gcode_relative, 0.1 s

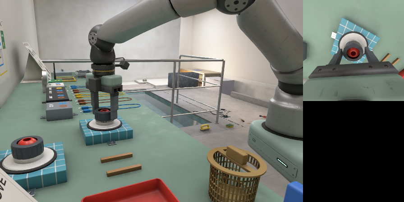R 627 -55 70, 0 0 -100, -78 63 0, 70. Camera 540 592 283, -9 -96 -26, -100 8 3

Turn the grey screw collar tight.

G91 G1 X0.0 Y0.0 Z0.0 A0.0 B0.0 C0.0 S51.9
